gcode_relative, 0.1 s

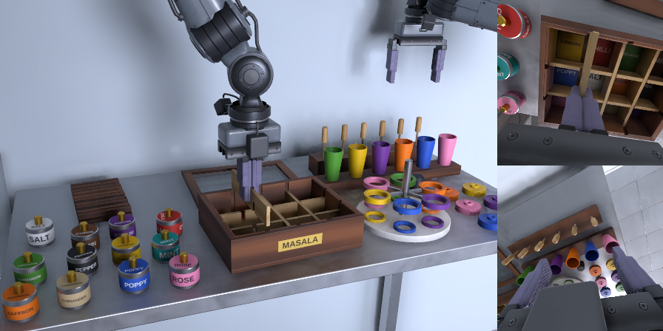R 377 -5 217, 0 0 -100, 0 -100 0, 94. L 42 398 96, 0 0 -100, 28 -96 0, 5. Base. Camera -786 469 479, 92 -8 -37, -8 -100 0

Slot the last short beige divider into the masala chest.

T2 G91 G1 X-0.2 Y-0.1 Z-2.1 A0.0 B0.0 C0.0 S0.1
